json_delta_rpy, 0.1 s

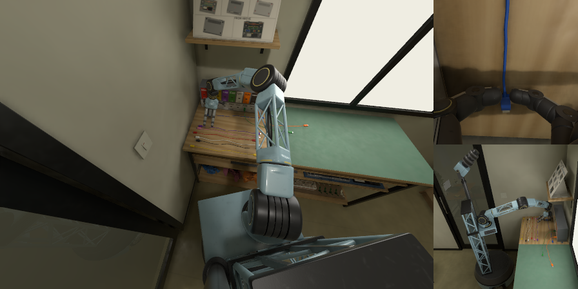R 897 56 782, 1 13 -99, -95 31 3, 10, tips 0 -18 158, 30 125 157, 0 15 160, -30 124 157. Base. Camera 11 188 1625, 56 -12 -82, -21 -98 0

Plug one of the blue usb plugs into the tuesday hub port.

{"arm": {"grip": 0.00, "thumb": {"thumb_x": 0.0, "thumb_y": 2.3, "thumb_z": -2.0}, "middle": {"middle_x": 0.0, "middle_y": -5.1, "middle_z": -3.3}, "ring": {"ring_x": 0.0, "ring_y": -0.9, "ring_z": 1.0}}}
